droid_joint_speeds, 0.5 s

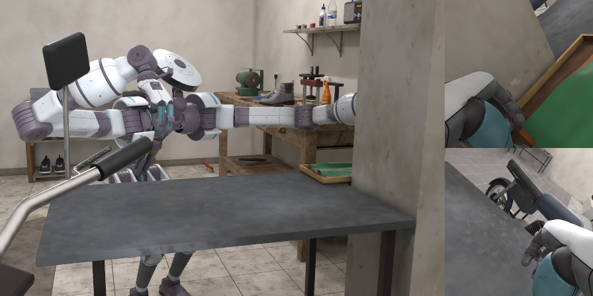R joints 152 72 -75 118 -99 97 -126, 672 -365 1035, 0 -1 -100, 98 -18 0, 36, tips 23 19 141, 23 97 142, 9 54 93. L joints 130 50 -69 58 101 -75 -37, 959 455 876, 2 -2 -100, -73 68 -2, 34, tips 21 -31 153, 29 -85 154, 6 -85 154. Torso joints 174. Base. Camera 1997 -1156 1297, -77 60 -20, 62 79 0

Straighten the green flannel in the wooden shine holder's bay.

[0.00, 0.00, 0.00, 0.00, 0.00, 0.00, 0.00, 0.70, 0.000, 0.000, 0.000, 0.000, 0.000, 0.000, 0.000, 0.000, 0.000, -0.06, 0.08, -0.05, 0.16, -0.02, 0.18, -0.03, 0.72, 0.000, 0.000, 0.000, 0.000, 0.000, 0.000, 0.000, 0.000, 0.000, 0.001, 0.000, 0.000, 0.000]
